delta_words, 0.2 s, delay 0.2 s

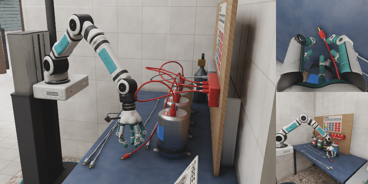R -27 568 1070, 7 97 -23, 65 13 75, 53, tips 0 -35 147, 32 -11 147, 21 28 147, -20 27 147, -33 -11 147. Base. Camera 635, 0 29 96, 100 0 0

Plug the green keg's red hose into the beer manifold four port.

R left 4 down 34 near 11 tipaway 10 ccw 11 tipleft 4i500500500m500500500r500500500l500500500 B500500500
